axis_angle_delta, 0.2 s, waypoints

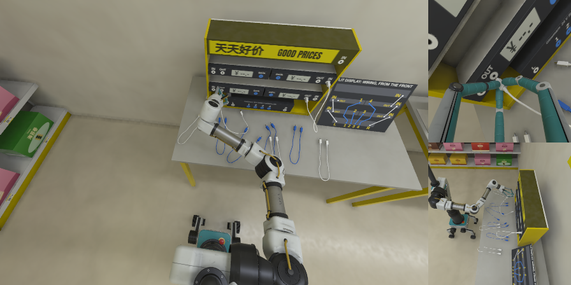R 865 68 176, 84 -8 -54, -54 -13 -83, 5, tips 0 -5 198, 11 5 199, -9 5 199. Base. Camera 149 6 960, 45 6 -89, 14 -99 0

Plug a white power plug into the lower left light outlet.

position: 0.9 0.1 -0.1; rotation: -0.25 -0.91 -0.33 1.1; gripper: 1.2; thumb: 0.0 1.0 -0.3; index: -2.5 -0.9 -1.0; middle: 2.7 -0.8 -1.2
base: 0.0 0.0 0.0
